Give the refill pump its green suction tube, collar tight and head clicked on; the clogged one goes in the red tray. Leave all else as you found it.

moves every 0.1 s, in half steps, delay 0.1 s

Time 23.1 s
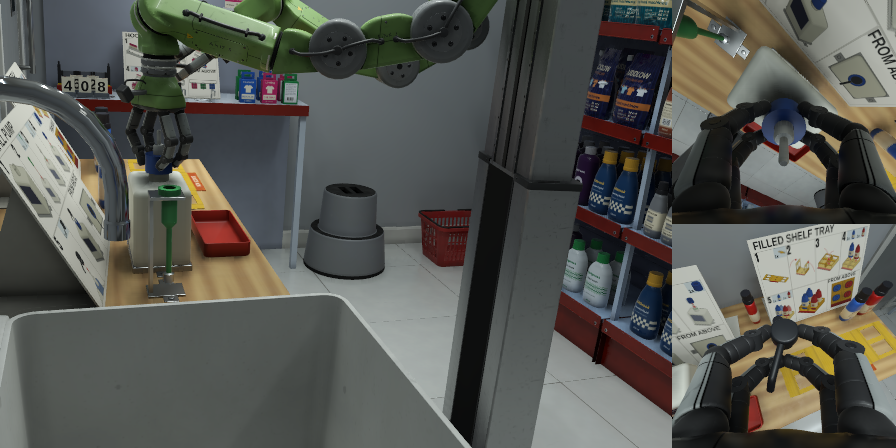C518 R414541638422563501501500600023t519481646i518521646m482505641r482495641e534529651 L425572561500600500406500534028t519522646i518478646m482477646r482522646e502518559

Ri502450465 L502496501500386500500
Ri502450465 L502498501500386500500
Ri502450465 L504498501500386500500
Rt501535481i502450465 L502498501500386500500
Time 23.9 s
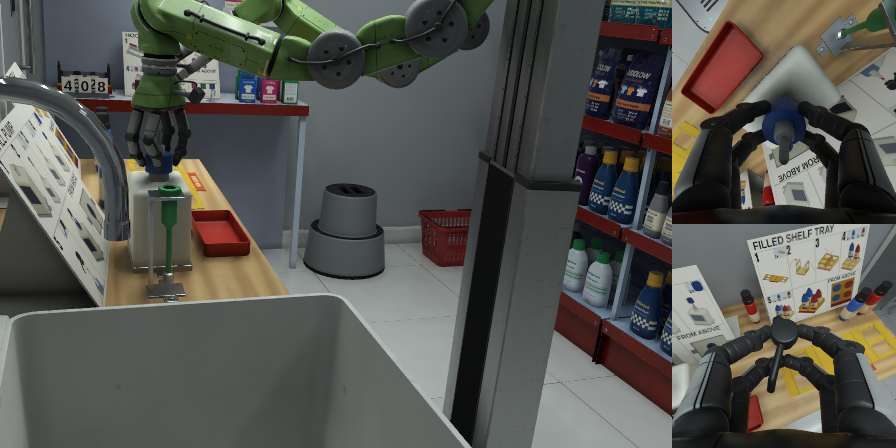C518 R414541638422563501501500600023t518481646i518521646m482505641r482495641e534529651 L425572561500600500476500403028t519522646i518478646m482478646r482522646e501522559

Ri501450465 L502498501500386500500
Ri501450465 L502498501500386500500
Ri501450465 L502498499500386500500
Ri501450465 L502498499500388500500
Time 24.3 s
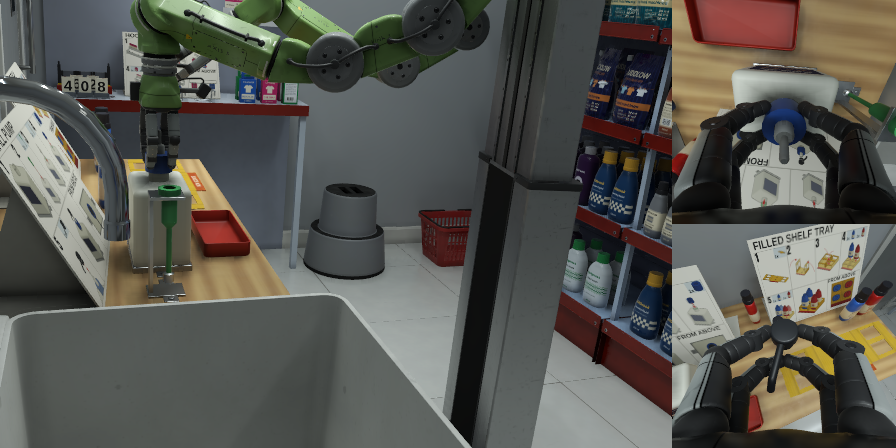C518 R414541638422563501501500600023t518481646i518521646m482505641r482495641e534529651 L425572561500600500556500417028t519522646i518478646m482478646r482522646e501523559

Ri501450465 L502498501499388502500
Ri501450465 L502498501499386502500
Ri501450465 L502498499500386500500i501517494m501518494r501481493
Ri501450465 L502498499502386501500
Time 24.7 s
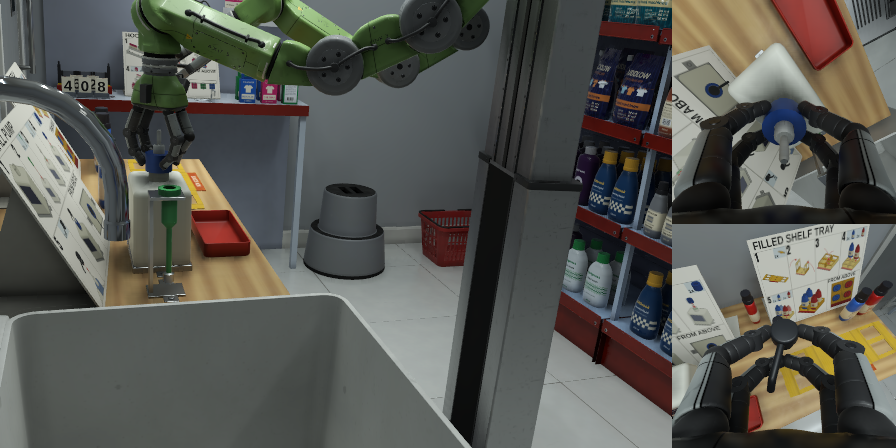C518 R414541638422563501501500600023t518481646i518521646m482505641r482495641e534529651 L425571561500600500599500486028t519522646i518478646m482478646r482522646e500524559

Ri501450465 L502498499500390500500t500491497i501513496m501514496r501485495
Ri501450465 L504498499500412500500t500497499i500505499m500505499r500495499
Ri501450465 L504498501500440500500t500501500i500499500m500499500r500501500
Ri501450465 L502498499500472500500t500501500i500499500m500499500r500501500
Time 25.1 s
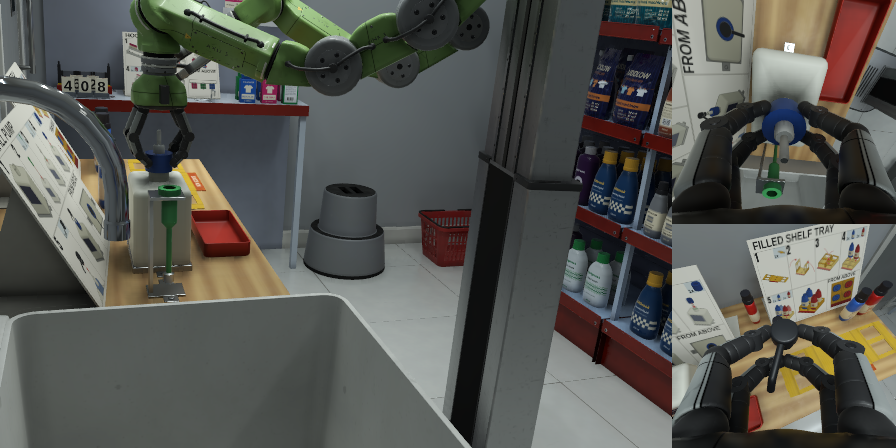C518 R414541638422563501501500600023t518481646i518521646m482505641r482495641e534529651 L425571561500600500584500554029t519523646i518477646m482477646r482523646e500524559

Ri501450465 L502498499500498500500t500502500i500498500m500499500r500502500
Ri501450465 L504500499500520500500t500502500i500498500m500498500r500502500
Ri501450465 L504500501500542500500t500506500i500494500m500494500r500506500
Ri501450465 L502498501500574500500i500494500
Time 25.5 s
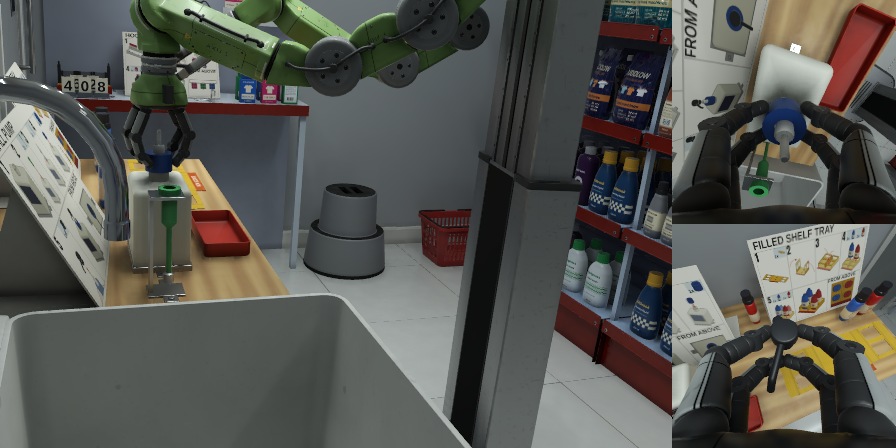C518 R414541638422563501501500600023t518481646i518521646m482505641r482495641e534529651 L425571561500600500586500551035t519526646i518474646m482475647r482526647e500524559

Ri501450465 L502496501500600500500i500495500
Ri501450465 L502498499502610501500i500498500m500498500
Ri501450465 L504500499500612500500
Ri501450465 L502498499500614500500
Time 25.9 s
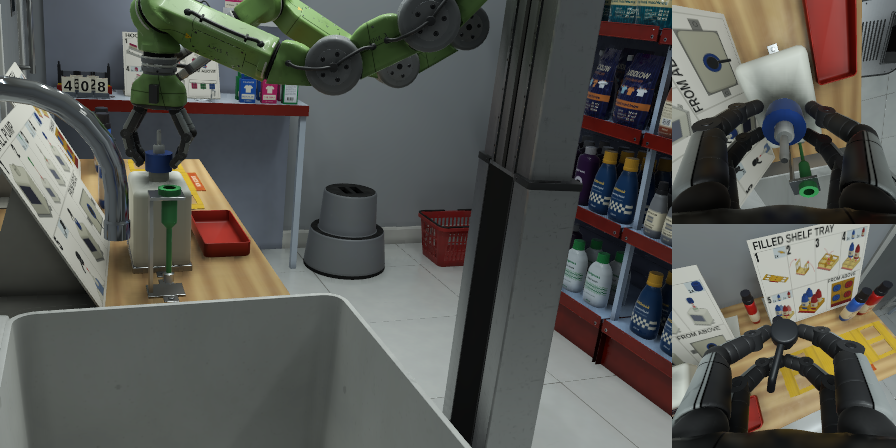C518 R414541638422563501501500600023t518481646i518521646m482505641r482495641e534529651 L425571561500600500598500482045t519531646i518469646m482470647r482531647e501524559

Ri501450465 L502496501500614500500
Ri501450465 L504498499500612500500
Ri501450465 L504500499500612500500
Ri501450465 L502498499500614500500
